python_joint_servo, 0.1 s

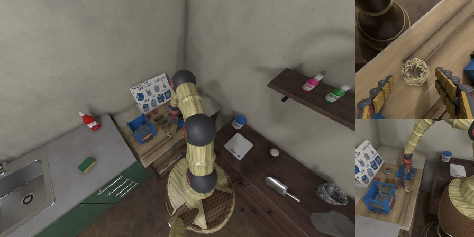R joints 29 32 40 85 20 38 -4, 486 -184 70, -9 28 -95, 67 73 15, 82. Torso joints 368. Base. Camera 32 139 1030, 43 -39 -81, -67 -75 0
arm.servo_j([0.501, 0.556, 0.690, 1.491, 0.343, 0.655, -0.078])
arm.gripper.move(0.082)
torso.move(0.368)
base.move(0.000, 0.000, 0.000)

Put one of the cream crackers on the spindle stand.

arm.servo_j([0.489, 0.591, 0.714, 1.476, 0.372, 0.609, -0.099])
